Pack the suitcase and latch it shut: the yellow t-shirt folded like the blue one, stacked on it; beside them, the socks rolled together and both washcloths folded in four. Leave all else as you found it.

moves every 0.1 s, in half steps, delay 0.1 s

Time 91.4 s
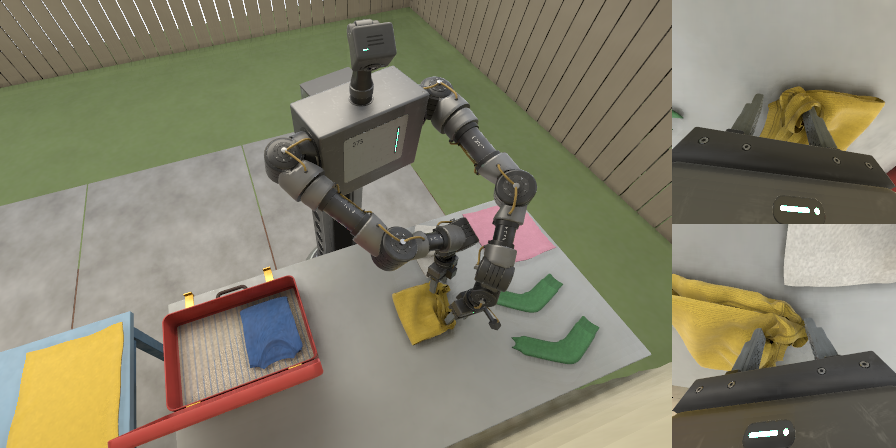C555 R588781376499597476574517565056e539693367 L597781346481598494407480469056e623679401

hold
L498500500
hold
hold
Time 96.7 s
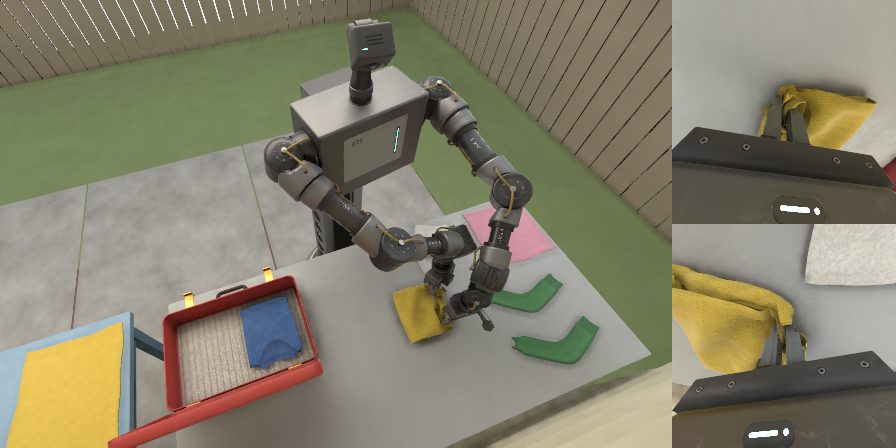C555 R583784371498597475574519565007e535695364 L591784344479597492408477468008e620682400

R489474496505490493500e481470458 L496474497503498496500
R487464495505486493500e479456451 L496464497503498494500
R484460497506486491500e477452451 L496460497503498494500
R484456497506486491500e475448451 L496458499503498494500
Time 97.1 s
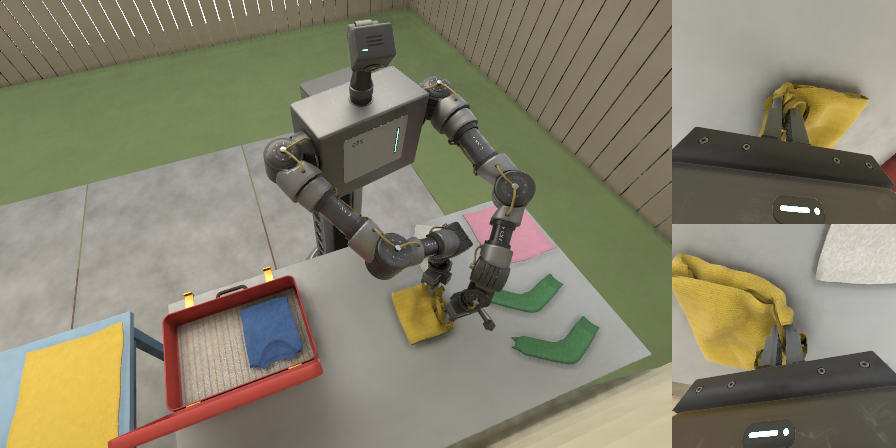C555 R581777370505597478569513572007e531688354 L591777344482598494408481466007e620677399

R484456497506486491500e474448454 L496458499503498494500
R483456495505484493500e473454458 L496456499503496494500
R483458495505482495500e470462462 L496456499503492496500
R485458495503482494500e477456469 L494456499503490496500
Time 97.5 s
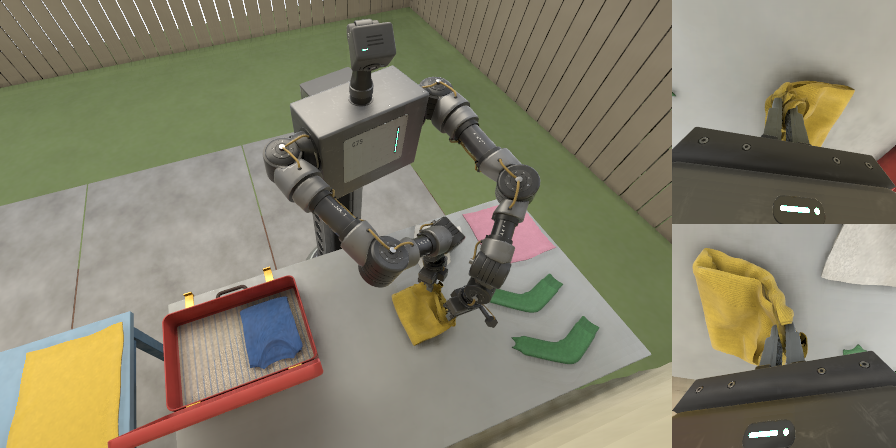C555 R578769369512598482562507578007e527680348 L590770344486599495408485464007e620672398

R485456495503482496500e479448472 L494456499505488497500
R482456497503482496500e475450471 L494458501504488499500
R483456495503482496500e474460475 L494456501502486498500
R482458497503482496500e469466472 L496456501503486496500
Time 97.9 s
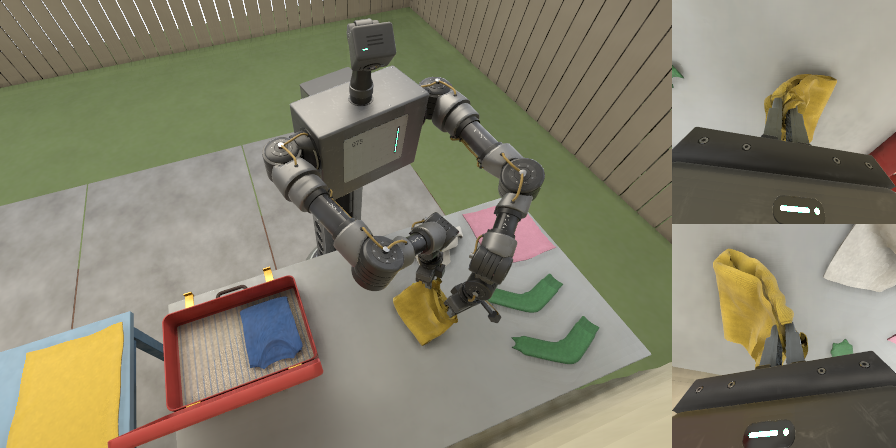C555 R575761368517597485552504585007e522671342 L589761344487599496411487456007e620667397

R485458495503482496500 L494458501503486496500
R483456495503482496500 L496456501502488498500
R483456495503482496500 L497456504502486498500
R483458495502482498500 L499456504504482499500
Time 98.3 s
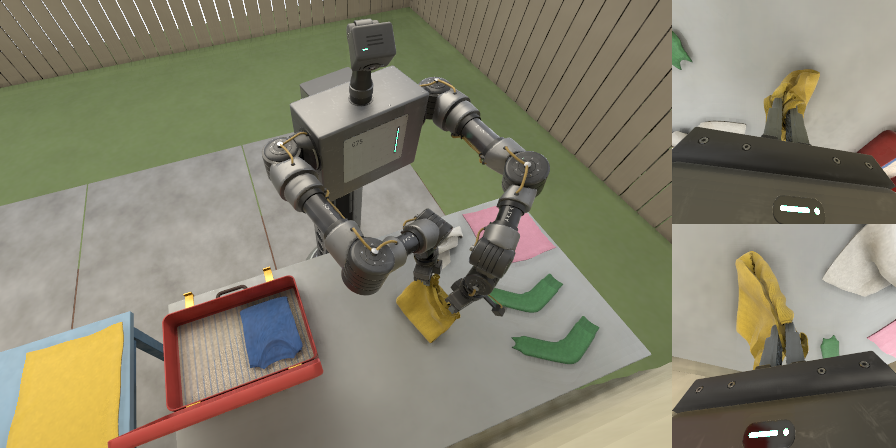C555 R571752367521597489542501591007e516664337 L588752344490599497415489448007e620661397

R485458495502482502500 L497458504504480501500
R483458493500480502500 L497458504502478500500
R483456491500480502500 L499456504502478500500
R481458490502480502500 L499458504504476501500
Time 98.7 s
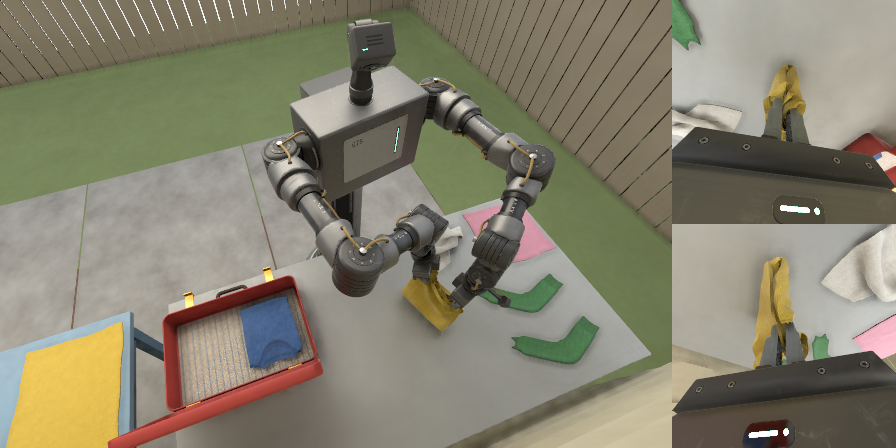C555 R568743366522597492529501596007e511658333 L588743345490599497424490436007e621656398

R484456489502480502500 L497456504504476501500e503468505
R484458489502480502500 L499456506502478500500e503458507
R484458489500480502500 L499458506502478500500e501458506
R486462489500482502500 L499462506502480500500e501464506
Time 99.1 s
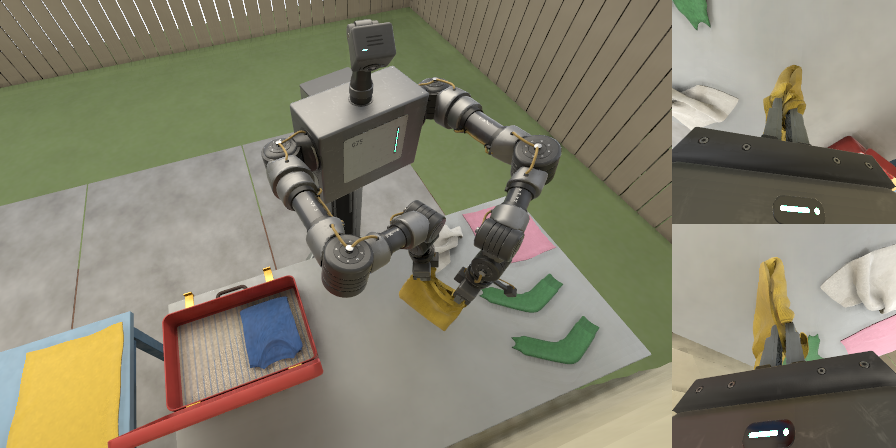C555 R564733363522598496515501599007e503650330 L587733346490599497437492423007e622648400

R488466490502484502500e480466496 L497466506502482502500e499466506
R491474492502488502500e486466499 L497474504502486502500e499474506
R493482495500492502500e491468502 L500482502502490500500
R496490499
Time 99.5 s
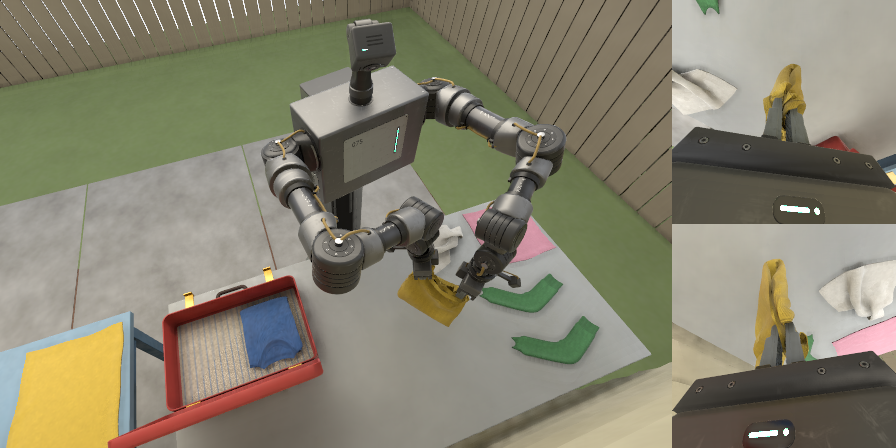C555 R562728362521598498506501600007e500643330 L587728346490599497445492417007e622642401

hold
R500500500 L500500500
hold
hold
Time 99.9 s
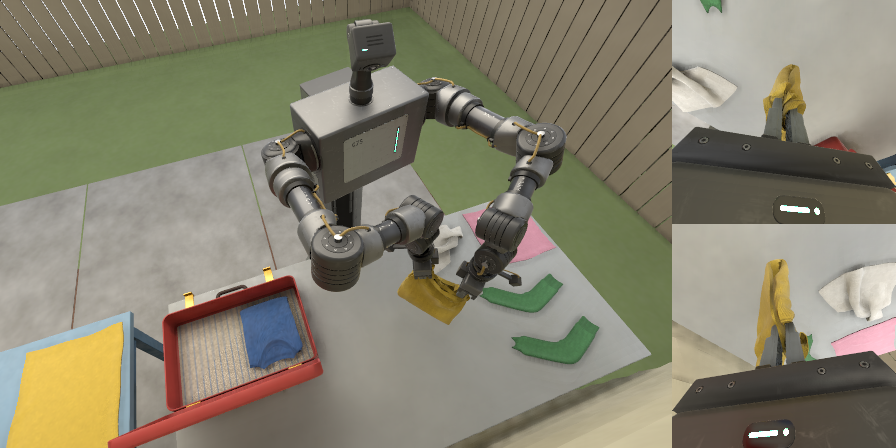C555 R562727361521598498506501600007e500642330 L587728346490599497446492417007e622642400

hold
hold
hold
hold
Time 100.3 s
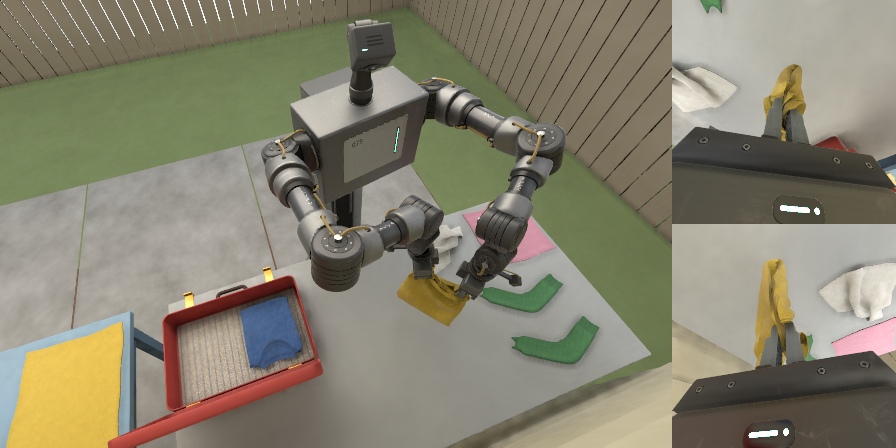C555 R562727361520598498506501600007e500643330 L587728346490599497445492417007e622642400

hold
hold
hold
hold
hold
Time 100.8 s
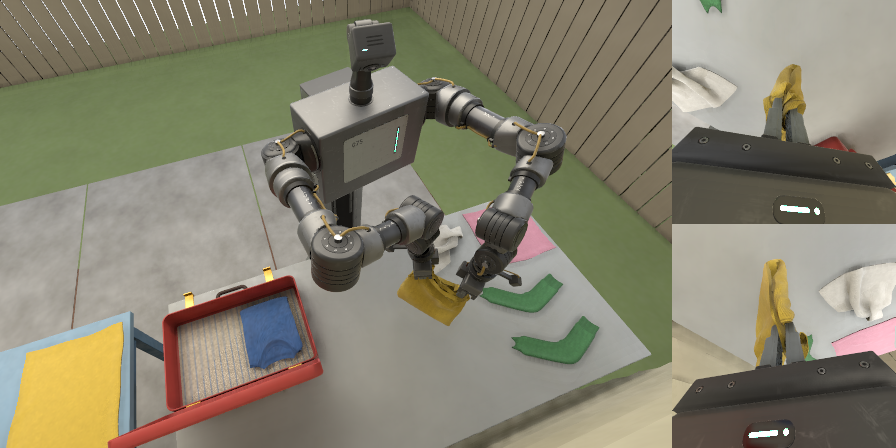C555 R562727361520598498506501600007e500643330 L587728346490599497445492417007e622642400

R496498497500496500500 L500496502500494500500
R493494495500492502500 L498494502502490500500
R489490492502486502500 L495490503502484500500
R486486489502484502500 L493488505504480501500e498488502
R483484485499480504500 L493484507504476501500e495478503
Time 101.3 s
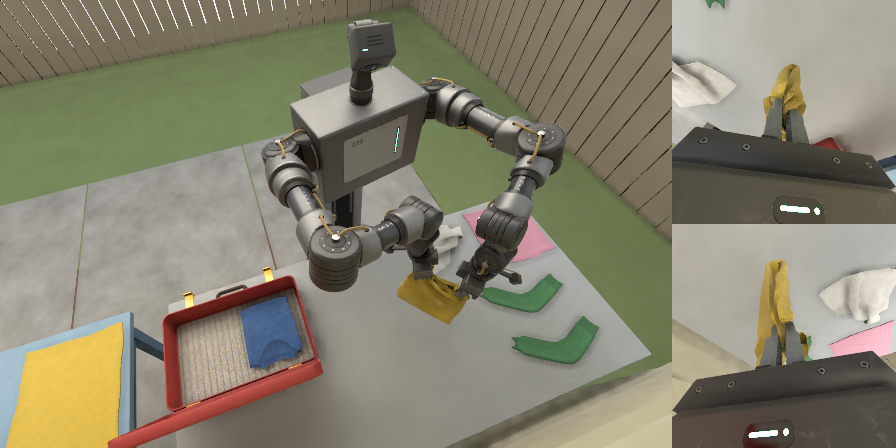C555 R561726360520598499501501600007e498642329 L587727347490599498451493413007e622642400

R479482482499478504500 L491482506506474501500e495480503
R479482482501476504500 L491480506506472501500e496488501
R481482482501476504500 L491480506506470503500e497482504
R481482482499476504500 L488480508506470503500e495478503
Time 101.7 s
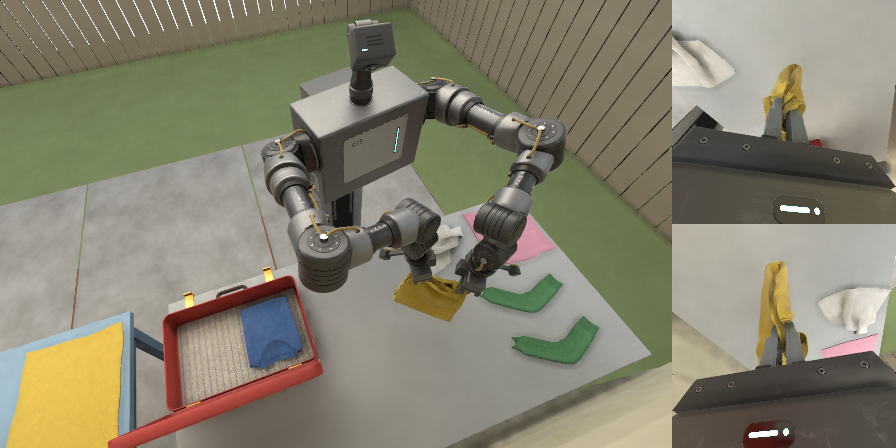C555 R556723357517599503485500599007e492639328 L585723348489599499470496405007e621638401

R481482480499478504500 L488480508506470501500e495482503
R481480480499478504500 L486480510504472501500e498490502
R483480481499476504500 L486480510504472501500e499482506
R483478481500474502500 L486478508502470500500e499476508
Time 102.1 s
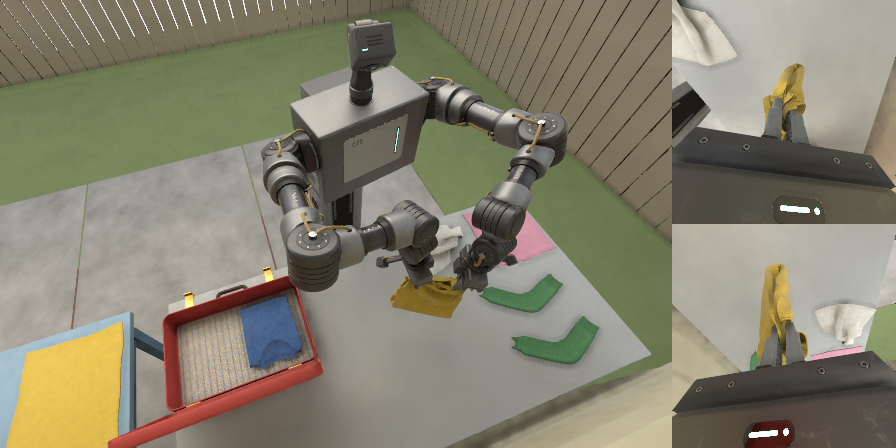C555 R553719353514599505469500595007e488635327 L582719350488599500490499401007e620634402

R484478479500474502500 L486478508502470500500e499480506
R484478479500476500500 L484478509500470500500e503488507
R486478479500476500500 L482478509500470500500
R486480479500474500500 L480478508500470500500
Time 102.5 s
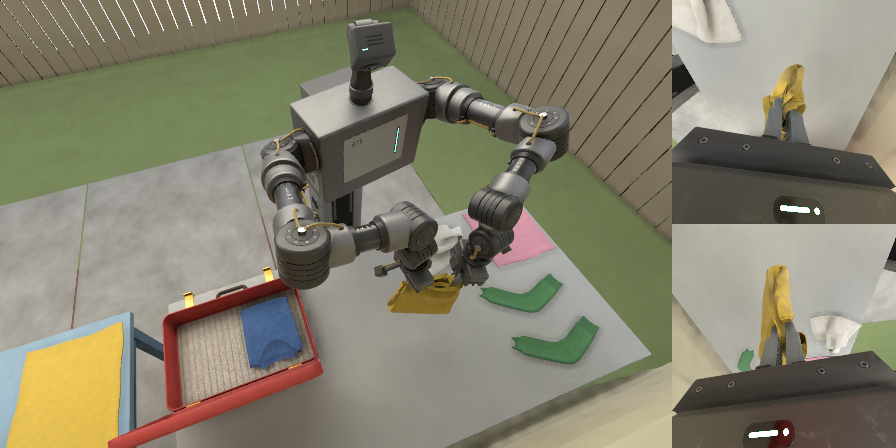C555 R550715348512599507453500588007e483632327 L579715351488599498511499401007e620631403

R488478479500474502500e485472505 L480478508500472500500e497482506
R488480479500474502500e486462510 L480480510500472500500e493474507
R488480479500476500500e486466510 L480482510500470500500e493478505
R488482479500476500500 L478482510500470500500e495486503
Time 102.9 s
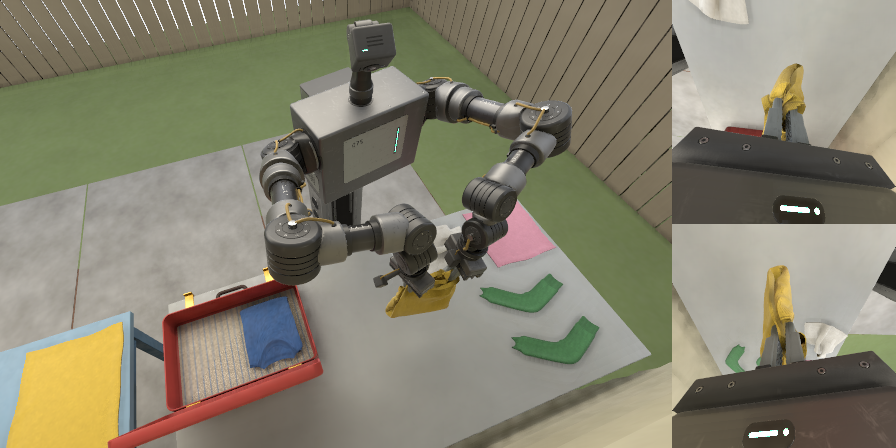C555 R547711344510599509438500579007e480627329 L575710353489599496531499405007e619627404

R490482480500474500500 L476482508500470500500
R492482480500474500500 L477482506502470500500
R492482480500476500500 L479482506502470500500e487482502
R492482480500476500500 L477482506500472500500e483474503
